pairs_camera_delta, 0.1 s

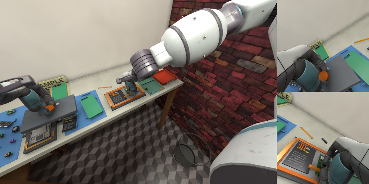R -46 -3 562, 1 71 70, -42 -64 65, 4, tips 24 41 133, 26 76 136, 9 55 93. L -360 63 378, 1 69 72, 53 61 -59, 28, tips 21 -35 154, 34 -83 155, 9 -83 154. Base. Camera 428, 0 -71 -70

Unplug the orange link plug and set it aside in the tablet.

R: position x=-17 y=+16 z=+0 rotation rx=-0.1 ry=-0.2 rz=+0.1 grip=-1 thumb thumb_x=+0 thumb_y=+0 thumb_z=+0 index index_x=+0 index_y=+0 index_z=+0 middle middle_x=+0 middle_y=+0 middle_z=+0 | L: position x=+0 y=-1 z=+0 rotation rx=+0.1 ry=+0.0 rz=+0.0 grip=-16 thumb thumb_x=+1 thumb_y=-9 thumb_z=-2 index index_x=-1 index_y=+6 index_z=-1 middle middle_x=+0 middle_y=+4 middle_z=-1
